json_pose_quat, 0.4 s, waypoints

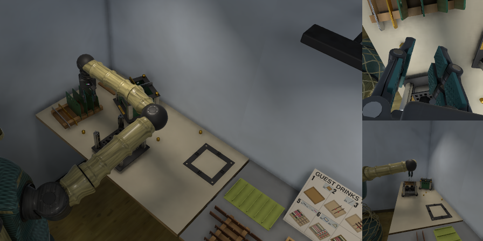R 769 -238 981, 4 5 -100, 27 -96 -3, 33. Base. Camera -675 -596 2332, 69 -7 -72, -2 -100 8
{"arm": {"position": [0.769, -0.238, 0.981], "rotation": [0.020, -0.990, -0.136, -0.022], "gripper": 0.033}, "base": [0.000, 0.000, 0.000]}

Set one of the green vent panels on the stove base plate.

{"arm": {"position": [0.815, -0.158, 0.963], "rotation": [0.024, -0.933, -0.358, 0.011]}}
